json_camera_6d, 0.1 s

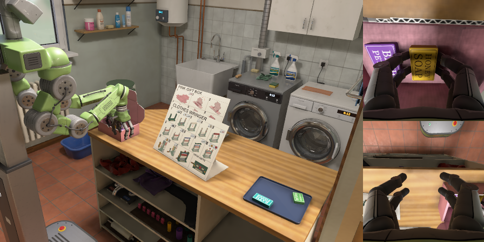R -334 73 1639, -4 90 43, -80 -28 52, 67, tips 18 -42 147, 18 42 146, -18 42 146, -18 -42 147. L -440 47 1899, -4 90 43, -77 -30 56, 48, tips 18 31 147, 18 -32 146, -18 -32 146, -18 32 146. Base. Camera 1739, 4 -90 -43
{"right": {"position": [-0.334, 0.073, 1.639], "rotation": [-0.595, 0.327, -0.734, -0.803, -0.284, 0.524], "gripper": 0.067, "thumb": [0.018, -0.042, 0.147], "index": [0.018, 0.042, 0.146], "middle": [-0.018, 0.042, 0.146], "ring": [-0.018, -0.042, 0.147]}, "left": {"position": [-0.440, 0.047, 1.899], "rotation": [-0.634, 0.310, -0.709, -0.773, -0.301, 0.559], "gripper": 0.048, "thumb": [0.018, 0.031, 0.147], "index": [0.018, -0.032, 0.146], "middle": [-0.018, -0.032, 0.146], "ring": [-0.018, 0.032, 0.146]}, "base": [0.000, 0.000, 0.000]}

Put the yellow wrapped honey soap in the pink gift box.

{"right": {"position": [-0.334, 0.074, 1.639], "rotation": [-0.595, 0.324, -0.736, -0.803, -0.283, 0.525], "gripper": 0.068, "thumb": [0.018, -0.042, 0.146], "index": [0.018, 0.042, 0.146], "middle": [-0.018, 0.042, 0.146], "ring": [-0.018, -0.042, 0.147]}, "left": {"position": [-0.440, 0.049, 1.900], "rotation": [-0.634, 0.313, -0.707, -0.772, -0.301, 0.559], "gripper": 0.049, "thumb": [0.018, 0.032, 0.147], "index": [0.018, -0.033, 0.146], "middle": [-0.018, -0.033, 0.146], "ring": [-0.018, 0.033, 0.146]}, "base": [0.000, 0.000, 0.000]}
